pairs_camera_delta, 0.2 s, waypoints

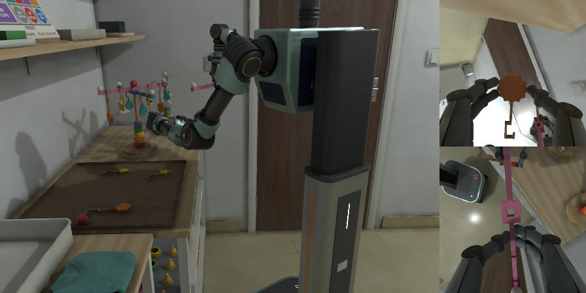R 0 -316 1674, 0 95 32, -81 -19 56, 2, tips 0 -10 145, 12 9 146, -12 9 146. L -110 -95 1600, 69 4 73, -56 -61 56, 47, tips 0 33 145, 12 -31 147, -12 -31 147. Base. Camera 1390, -2 -94 -33

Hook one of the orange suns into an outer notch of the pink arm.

R: position x=+0 y=+0 z=+0 grip=-2 thumb thumb_x=+0 thumb_y=+23 thumb_z=-12 index index_x=+0 index_y=-21 index_z=-11 middle middle_x=+0 middle_y=-20 middle_z=-10 | L: position x=+37 y=-19 z=+47 rotation rx=-1.2 ry=-1.3 rz=-11.6 grip=-15 thumb thumb_x=+0 thumb_y=-7 thumb_z=-1 index index_x=+0 index_y=+5 index_z=-1 middle middle_x=+0 middle_y=+5 middle_z=-1 | base forward=+0 left=+0 turn_left=+0.0
